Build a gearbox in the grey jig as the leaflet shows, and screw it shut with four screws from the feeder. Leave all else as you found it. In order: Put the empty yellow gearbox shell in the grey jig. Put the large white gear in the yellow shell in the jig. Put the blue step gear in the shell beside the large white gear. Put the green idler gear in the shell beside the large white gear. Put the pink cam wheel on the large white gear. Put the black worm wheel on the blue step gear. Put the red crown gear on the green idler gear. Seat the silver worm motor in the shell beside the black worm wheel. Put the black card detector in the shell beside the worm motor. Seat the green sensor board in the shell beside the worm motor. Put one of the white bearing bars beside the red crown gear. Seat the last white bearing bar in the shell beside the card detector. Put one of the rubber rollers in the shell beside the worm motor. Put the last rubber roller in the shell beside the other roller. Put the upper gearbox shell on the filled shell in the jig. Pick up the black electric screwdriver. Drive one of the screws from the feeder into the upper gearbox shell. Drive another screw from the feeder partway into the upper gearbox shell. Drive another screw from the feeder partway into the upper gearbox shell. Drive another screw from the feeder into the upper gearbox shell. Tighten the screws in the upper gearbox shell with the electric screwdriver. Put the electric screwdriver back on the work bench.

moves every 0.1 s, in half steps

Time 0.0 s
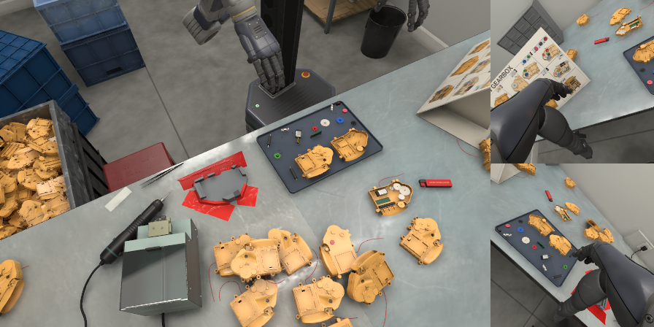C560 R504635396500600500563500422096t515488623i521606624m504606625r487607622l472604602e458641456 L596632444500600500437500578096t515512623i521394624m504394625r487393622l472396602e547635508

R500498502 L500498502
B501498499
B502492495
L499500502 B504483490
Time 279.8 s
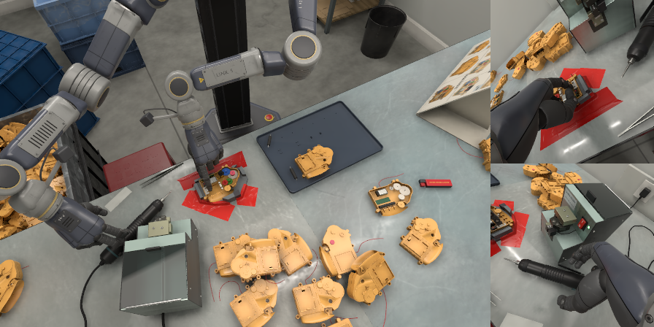C560 R414665306512595528574510433060t515510624i523584625m506585625r490540566l479539560e394630381 L462679351500600500455500589000t533421594i528390621m505460564r490463559l478462554e525626399

hold
hold
hold
L499496502
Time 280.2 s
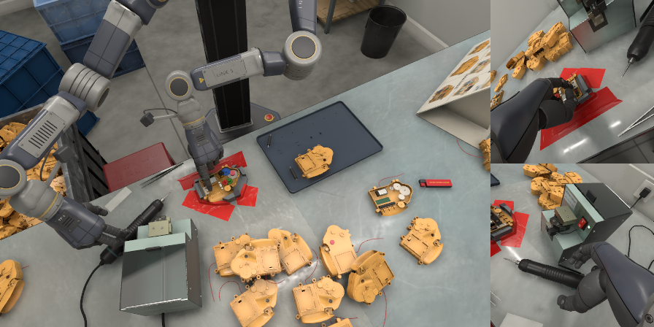C560 R414665306512595528574510433060t515510624i523584625m506585625r490540566l479539560e394630381 L462679351500600500455500589000t533421594i529390621m505460564r490463559l478462554e525626399

L499494502
L498494500
L498492500
L498492500
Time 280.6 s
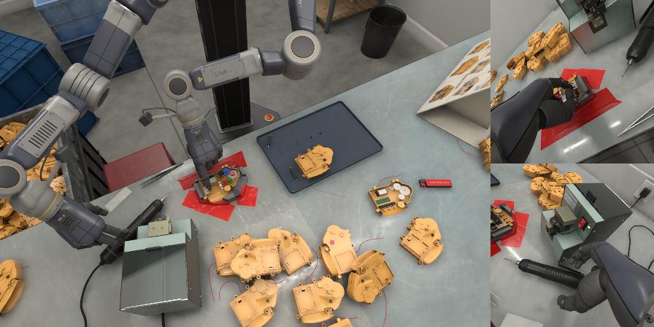C560 R414665306512595528574510433060t515510624i523584625m506585625r490540566l479539560e394630381 L462678351500600500455500589000t533421594i528390621m505460564r490463559l478462554e525625399

L498494500i502501500
hold
Li501501501
hold
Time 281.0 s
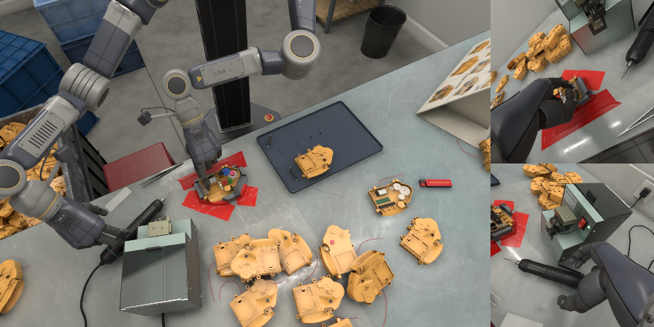C560 R414665306512595528574510433060t515510624i523584625m506585625r490540566l479539560e394630381 L461678351500600500455500589000t533421594i529390621m505460564r490463559l478462554e524625398

hold
hold
L498498500i501500500
L498496500
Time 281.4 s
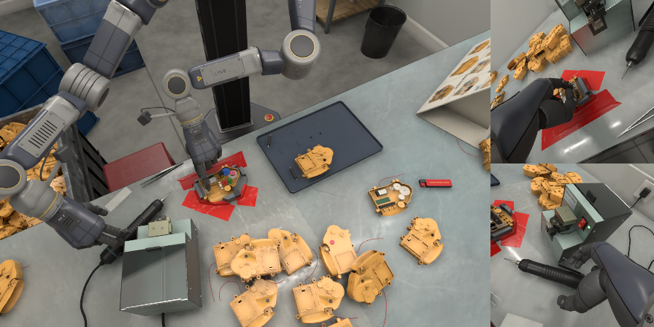C560 R414665306512595528574510433060t515510624i523584625m506585625r490540566l479539560e394630381 L461678350500600500455500589000t533421594i528390622m505460564r490463559l478462554e524625398

L496494501
L496496499
L496498499i501500499
L498498500
